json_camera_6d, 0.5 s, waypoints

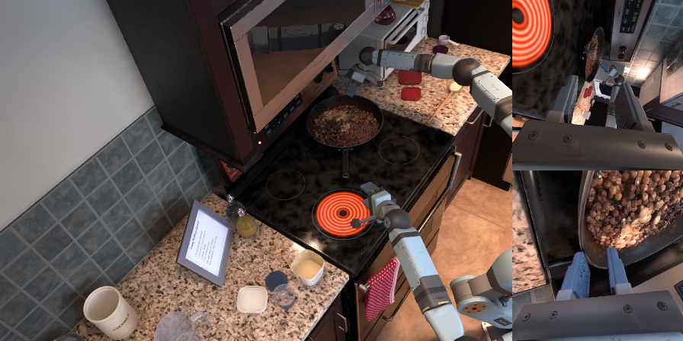R 411 -347 2036, -34 77 54, -26 48 -84, 26. L 367 77 1523, -29 -43 85, -22 -84 -50, 50. Camera 1450, -18 -64 -74
{"right": {"position": [0.411, -0.347, 2.036], "rotation": [0.904, 0.425, -0.042, -0.264, 0.478, -0.838], "gripper": 0.026}, "left": {"position": [0.367, 0.077, 1.523], "rotation": [-0.930, 0.336, -0.151, -0.222, -0.838, -0.499], "gripper": 0.050}}

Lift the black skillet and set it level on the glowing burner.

{"right": {"position": [0.441, -0.361, 1.950], "rotation": [0.899, 0.436, -0.045, -0.272, 0.475, -0.837], "gripper": 0.026}, "left": {"position": [0.368, 0.076, 1.523], "rotation": [-0.931, 0.334, -0.143, -0.223, -0.836, -0.501], "gripper": 0.050}}
